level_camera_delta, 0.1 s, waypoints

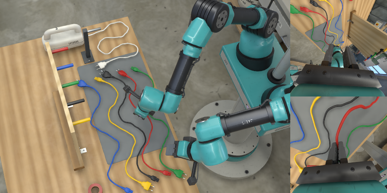R 69 1568 729, -14 97 18, 47 -9 88, 5. L 175 1370 480, -58 77 25, -80 -60 0, 30. Camera 1676, 5 89 45, 100 -5 0

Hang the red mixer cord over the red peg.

R487440507509525520495 L501500500
